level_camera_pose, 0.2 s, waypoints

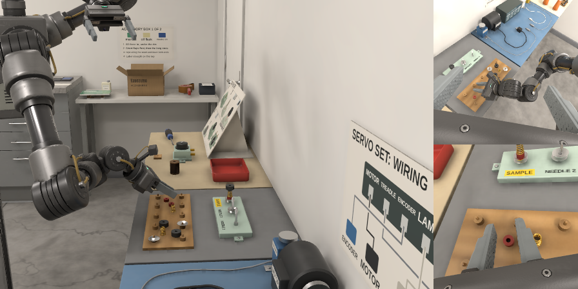R -135 534 1303, 74 61 29, 37 0 -93, 27. L -303 79 1403, 43 58 -69, -85 0 -53, 110. Camera 1389, 0 28 96, 100 -1 0
R466633576574561529537500407027 L424520601543558431415500447110

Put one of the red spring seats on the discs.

R466635576574561529536500407027 L425520601
